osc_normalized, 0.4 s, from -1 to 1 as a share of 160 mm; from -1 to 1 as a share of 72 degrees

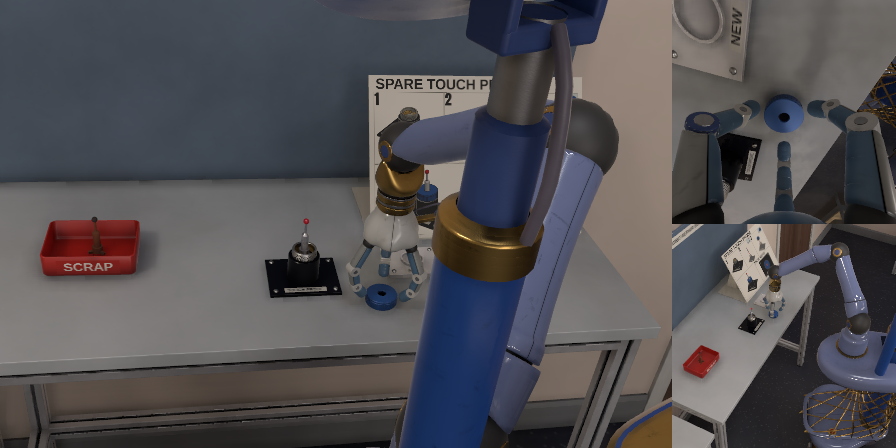R 466 -229 36, 0 1 -100, -80 60 1, 62, tips 0 -39 147, 33 19 146, -34 20 146. Camera -299 423 792, 68 -49 -54, -54 -84 8

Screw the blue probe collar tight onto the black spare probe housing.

[-0.002, 0.001, -0.093, 0.000, 0.000, 0.000, 0.12, 0.000, 0.000, 0.000, 0.000, 0.000, 0.000, 0.000, 0.000, 0.000]
